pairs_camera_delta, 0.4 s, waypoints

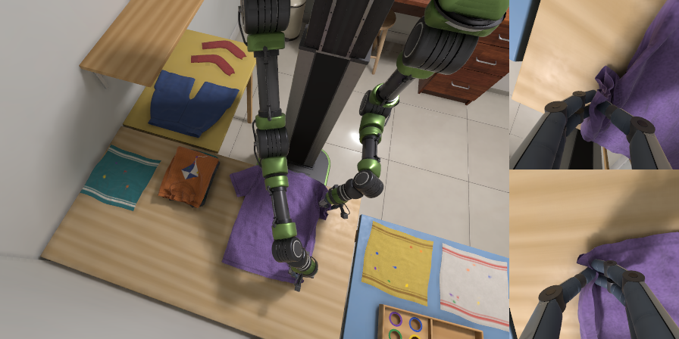R 168 392 971, 0 56 83, -95 -25 17, 0, tips 0 -6 145, 12 5 148, -12 6 145. L 306 146 1060, 0 40 91, -99 11 -5, 0, tips 0 10 145, 12 -3 147, -12 -4 147. Base. Camera 1081, 1 -40 -91

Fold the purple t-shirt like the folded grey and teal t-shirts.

R: position x=-10 y=-7 z=-6 rotation rx=-1.5 ry=+2.7 rz=-1.3 thumb thumb_x=+0 thumb_y=+23 thumb_z=-14 index index_x=+0 index_y=-20 index_z=-11 middle middle_x=+0 middle_y=-15 middle_z=-7 | L: position x=-32 y=-20 z=-15 rotation rx=+0.1 ry=+2.3 rz=+5.4 thumb thumb_x=+0 thumb_y=-22 thumb_z=-11 index index_x=+0 index_y=+18 index_z=-10 middle middle_x=+0 middle_y=+17 middle_z=-9 | base forward=+0 left=+0 turn_left=+0.0
